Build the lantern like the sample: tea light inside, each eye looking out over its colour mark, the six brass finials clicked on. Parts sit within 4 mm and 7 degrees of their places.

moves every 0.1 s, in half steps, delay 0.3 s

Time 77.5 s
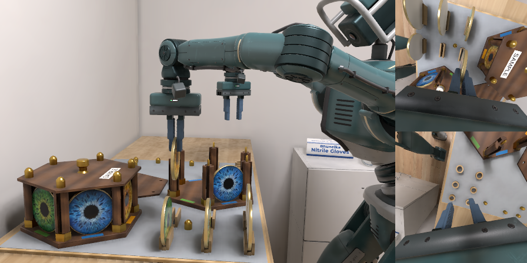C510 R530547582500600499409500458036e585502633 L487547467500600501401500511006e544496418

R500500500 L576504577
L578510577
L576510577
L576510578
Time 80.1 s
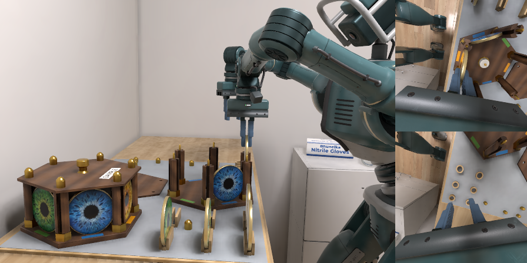C510 R530547582500600499409500458036e585502633 L533559514500600499400501510006e541488443

L501536498
L500518500
hold
hold
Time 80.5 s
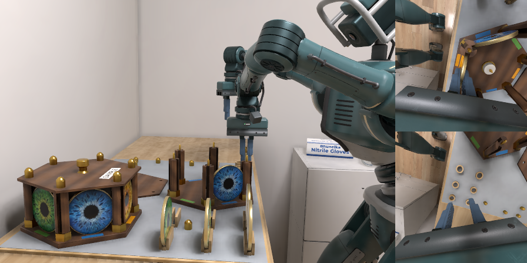C510 R530547582500600499409500458036e585502633 L533571514500600499400500510006e538493444

hold
L500498500500500500511
hold
hold
hold
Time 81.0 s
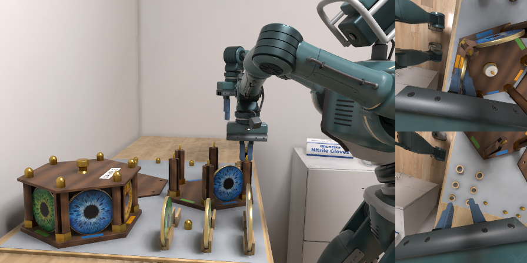C510 R530547582500600499409500458036e585502633 L533573514500600499400500510006e538494444

L500490500
L500474500
L499452497
L499434493
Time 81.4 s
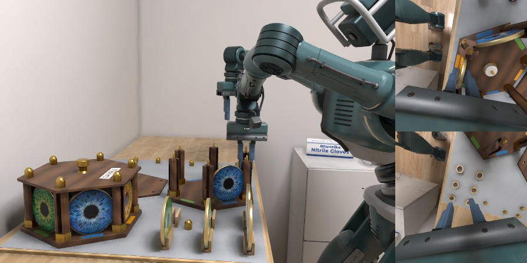C510 R530547582500600499409500458036e585502633 L533573514500600499400500510017e538494444

L491438473500500500509
L478460440e518482440
L467480411e520494416
L462492395e523506407
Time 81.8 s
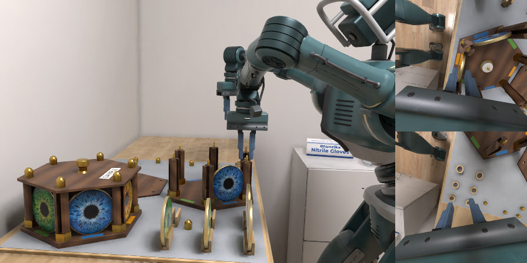C510 R530547582500600499409500458036e585502633 L533563514500600499400500510017e540490442

L461498392e527514407
L462500395e531516413
L462502395e534518419
L460500394
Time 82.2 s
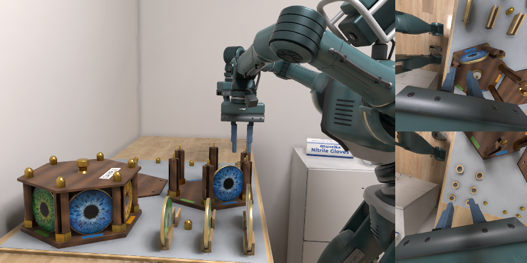C510 R530547582500600499409499458036e585502633 L527557497500600500401500510026e544488426

L459500392
L460500394
L460502394
L460500394e539518452
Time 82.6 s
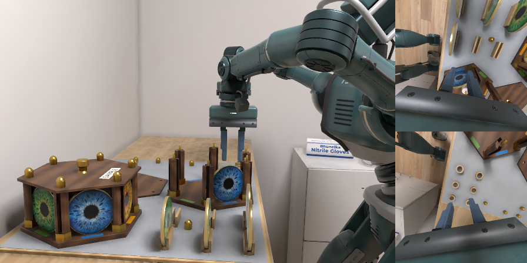C510 R530547582500600499409500458036e585502633 L519557474501600500401501510026e552492408

L463504398e534516461
L465510406e525518470
L472522429e518520477
L485532462e508516488
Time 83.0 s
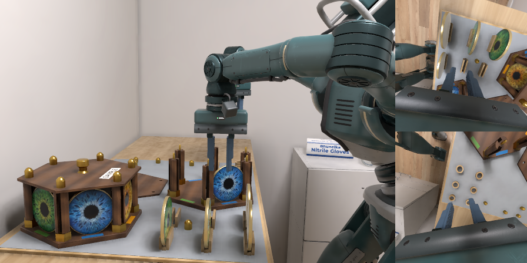C510 R530547582500600499409500458036e585502633 L510558449501600500401501510026e562498394

L494530486
L499516497
hold
hold
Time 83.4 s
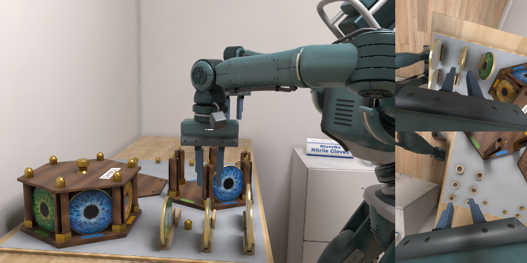C510 R530547582500600499409500458036e585502633 L505562436501600500401501510026e564501391

hold
L499512502
L497528501502500501500
L497540501
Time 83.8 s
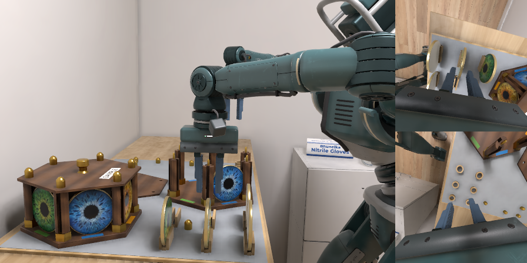C510 R530547582500600499409500458036e585502633 L505564436501600500401501510026e564502390

L500544500
L502540501
L500532500
L500518500
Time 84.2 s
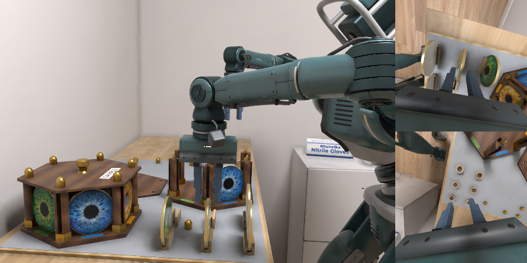C510 R530547582500600499409500458036e585502633 L505571436500600501400500510026e563505390

hold
hold
L500500500500502500474
hold
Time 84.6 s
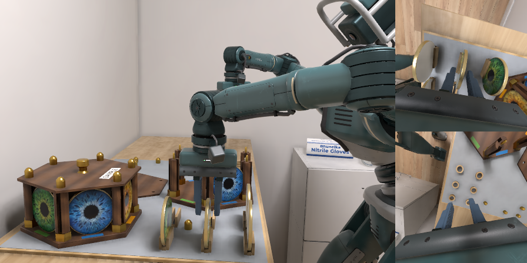C510 R530547582500600499409500458036e585502633 L505576436500600501400500510026e563507390

L500500500500500500500
hold
hold
hold
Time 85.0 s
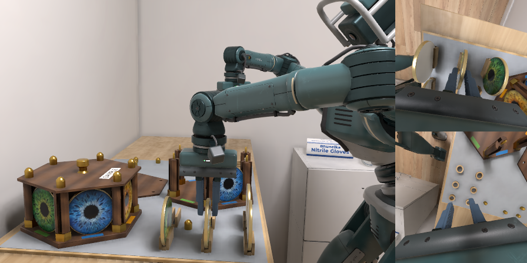C510 R530547582500600499409500458036e585502633 L505576436500600501401500511009e563507390

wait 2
L500484500
L500466500
L498446504
L498436513500504500500e501472507
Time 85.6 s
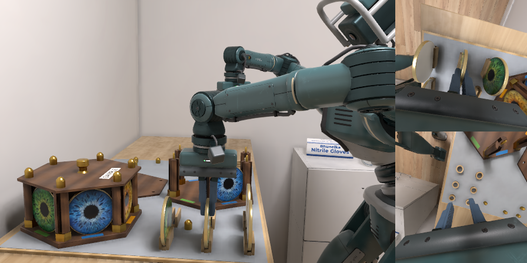C510 R530547582500600499409500458036e585502633 L505576436500600501401500510007e563506390

L494440531500530500500e485470522
L491452551500556500500e474474532
L489462568500572500500
L488466576500576500500
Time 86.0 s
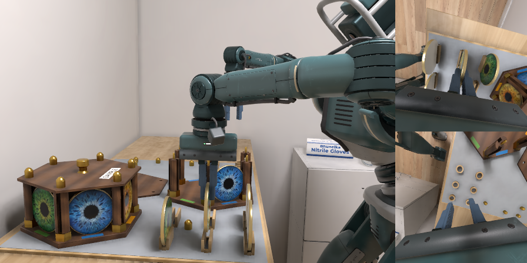C510 R530547582500600499409500458036e585502633 L505564438500600501401500514006e562501392

L489468579500576500500
L488470581500578500500
L488470581500580500500
L486468580500580500500e464484561
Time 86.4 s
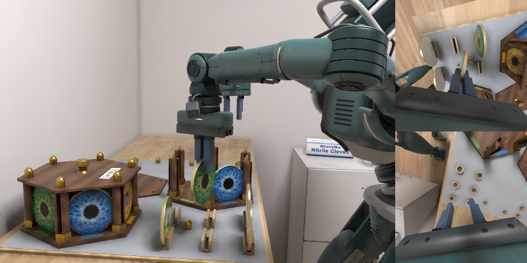C510 R530547582500600499409500458036e585502633 L502556452501600501421500562006e555498401

L487468578500578500500e468484562
L488468581502580501500e470490563
L488470581502580501500e473492565
L487470578500578500500
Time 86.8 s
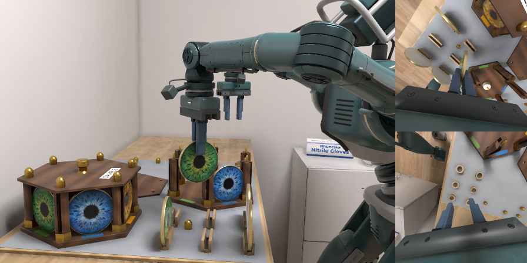C510 R530547582500600499409500458036e585502633 L500550467501600500461500592006e548496410

L488476572499576502500
L490486566500574500500
L493510552500556500500
L493532537500534500500
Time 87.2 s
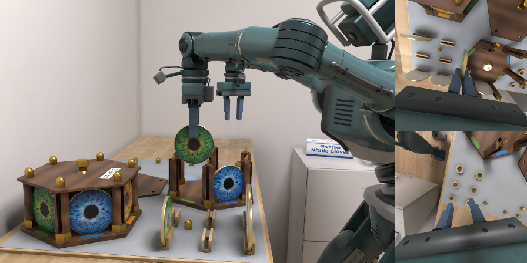C510 R530547582500600499409500458036e585502633 L497543486501600500526500597006e541494428

L496540522502516501500
L498536508
L500522500
hold
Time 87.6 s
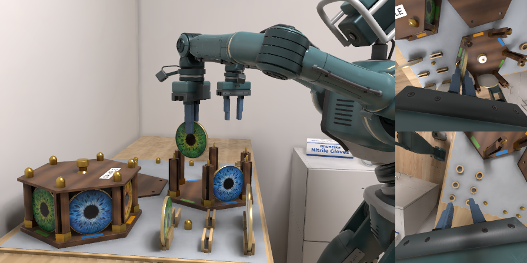C510 R530547582500600499409500458036e585502633 L495546496501600500558500581006e538498436

L500500500
hold
L500500500
L500506500
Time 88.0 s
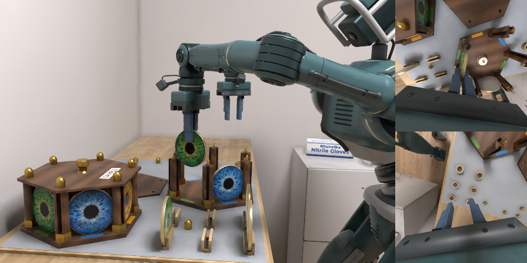C510 R530547582500600499409500458036e585502633 L495550497501600500559499581006e537499435

L500514500
L500520500
L500524500
L500532500
L500540500
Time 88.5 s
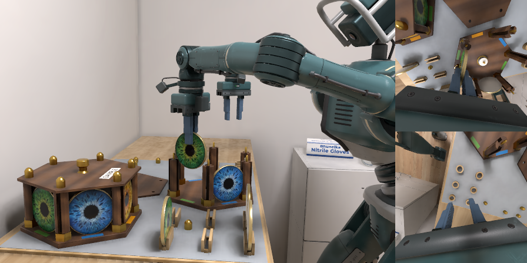C510 R530547582500600499409500458036e585502633 L495552497501600500558499581006e537500435

L500546500
L500550500
L502552501
L500552500e496514503
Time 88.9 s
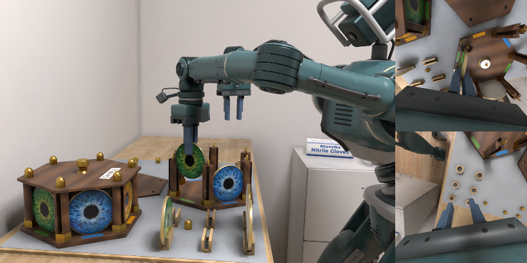C510 R530547582500600499409500458036e585502633 L495561497501600500558499581006e536504434

L500540500e496512503
L500526500
hold
L500504500
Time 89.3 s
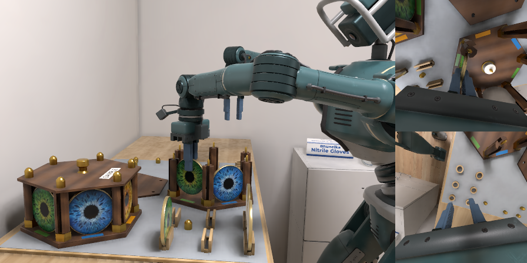C510 R530547582500600499409500458036e585502633 L495571497501600500558500581006e535508435

hold
hold
L500500500500502500511
hold
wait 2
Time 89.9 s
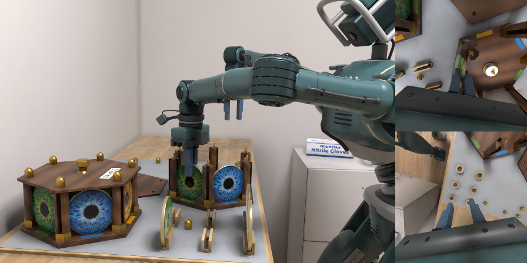C510 R530547582500600499409500458036e585502633 L495573497500600500558500581006e535509434

L500490500
L500476500
L500456500
L499440497
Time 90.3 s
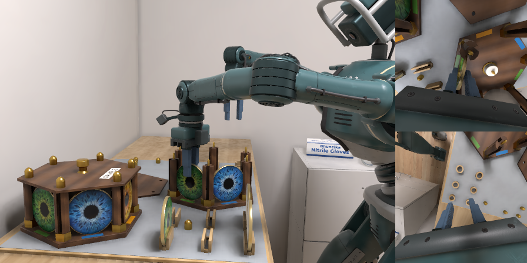C510 R530547582500600499409500458036e585502633 L495573497500600500559500581017e535509434

L498442486498488499509
L493458468498466499500
L489476448500444500500
L486496433500430500500
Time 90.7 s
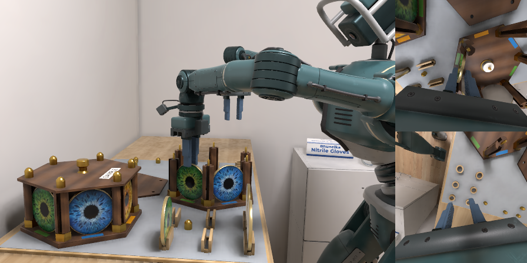C510 R530547582500600499409500458036e585502633 L495564496500600500559500581017e536505434

L485506426500424500500e516494452
L485508424500422500500e519492451
L485508424500422500500
L485508424500422500500
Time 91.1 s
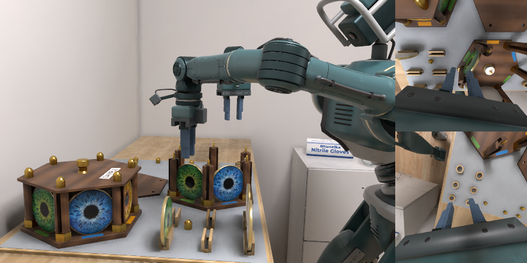C510 R530547582500600499409500458036e585502633 L493558487501600500526500596026e538502428

L485508424499422502500
L485508424497422501500
L485508424500422500500
L484508422500422500500e520498467
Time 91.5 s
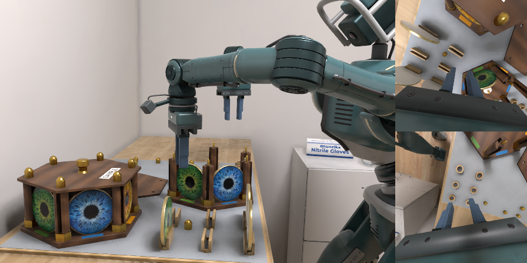C510 R530547582500600499409499458036e585501633 L490560470501600501469500595026e543502417

L484508423500422500500
L485508424500422500500
L488508432500430500500
L490506446500446500500
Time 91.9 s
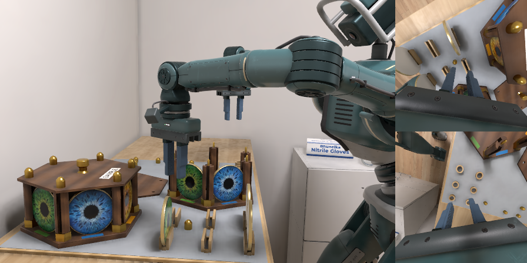C510 R530547582500600499409500458036e585502633 L486562452500600500418500557026e548502408

L493502468498466499500
hold
L498500499
L500500500
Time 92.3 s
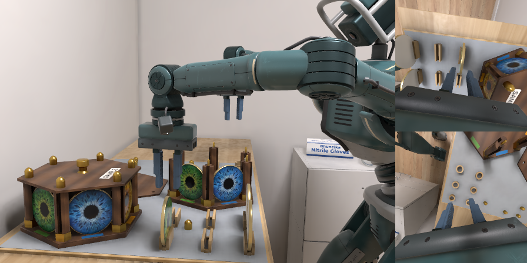C510 R530547582500600499409500458036e585502633 L484564439501600501401500514026e550503404

hold
L500508500
L500520500502500501500
L502534501
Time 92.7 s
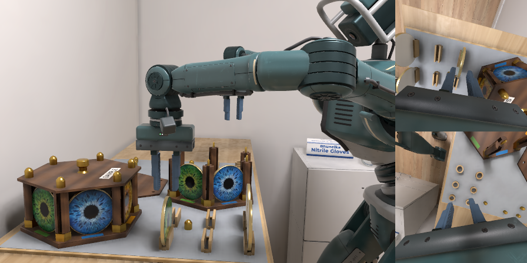C510 R530547582500600499409500458036e585502633 L484564438501600500401501511026e550503404

L500544500
L500544500
L500538500
L500526500
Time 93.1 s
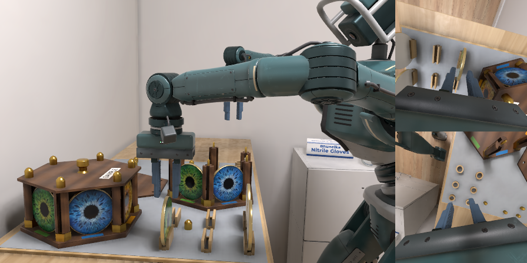C510 R530547582500600499409500458036e585502633 L484570438501600501401501511026e550506404

L500512500
hold
hold
L500500500499500502474
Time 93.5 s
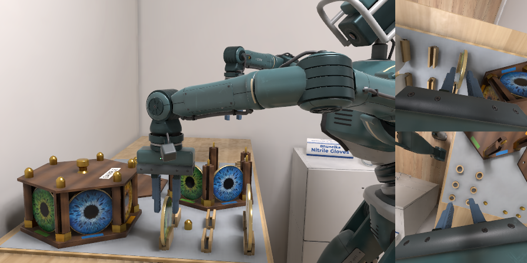C510 R530547582500600499409500458036e585502633 L484576438501600501401500511026e549509404

hold
L500500500500500500500
hold
hold
hold
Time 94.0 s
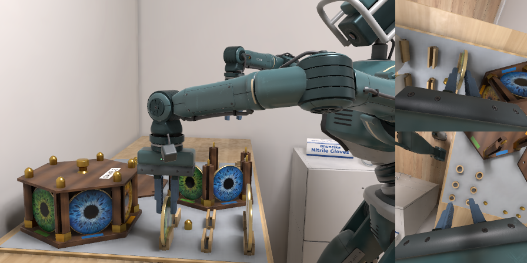C510 R530547582500600499409500458036e585502633 L484576438500600500401500511009e549508403

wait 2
L500482500e501486503
L500462500
L499434502
L500414500
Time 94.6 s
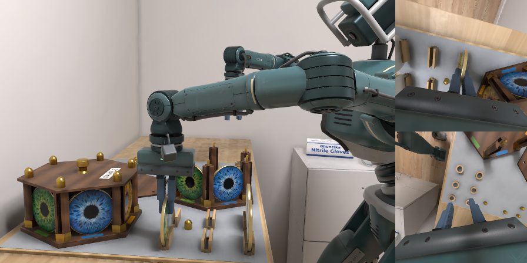C510 R530547582500600499409500458036e585502633 L484576438500600500401500511007e549508403

L501402503
L504402511500498500500
L511412532498492499500
L522428555500484500500e500458522
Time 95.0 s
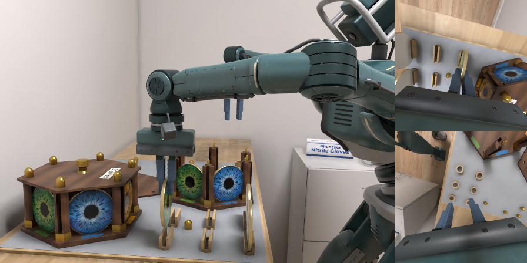C510 R530547582500600499409500458036e585502633 L484563438500600501401500511006e550503404

L532454577500476500500
L538478592500470500500
L540494597501468498500
L542496598501468498500
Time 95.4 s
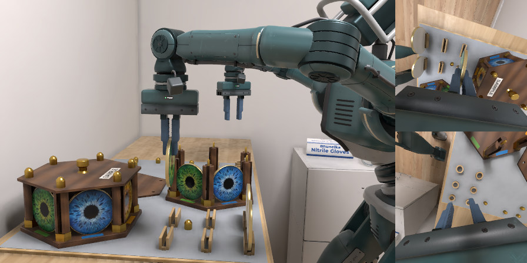C510 R530547582500600499409500458036e585502633 L487543446500600501400500503006e551493408

L542496598500470500500e488474543
L539496599500470500500e490472548
L541494600500470500500
L541496600500470500500
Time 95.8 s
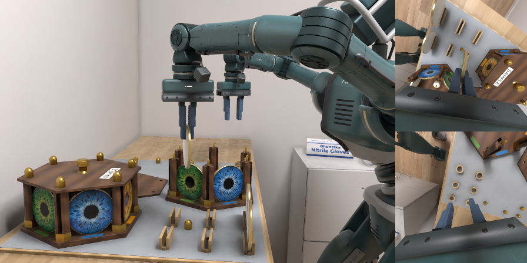C510 R530547582500600499409500458036e585502633 L495541465501600500402501482006e549490414

L541496600502470501500
L540496597502470501500
L539494599500468500500
L541494600500468500500e499478580
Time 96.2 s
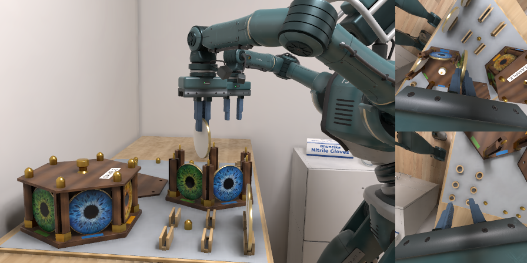C510 R530547582500600499409500458036e585502633 L504541489500600499409500459006e546484429

L541496600500470500500e504480580
L540496597502470501500e506486580
L541496600502468501500e508490584
L540502597500470500500e510494585
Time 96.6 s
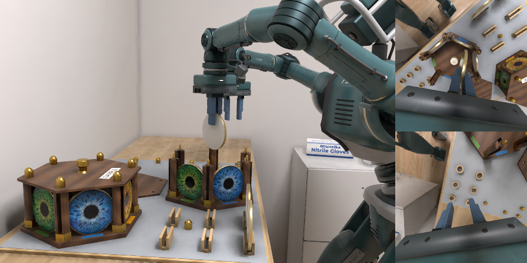C510 R530547582500600499409500458036e585502633 L513540510500600499421500439006e545480445

L533524580500476500500e506506571
L524548560502480501500e500516555
L513554533e494520531
L505542513e494516513
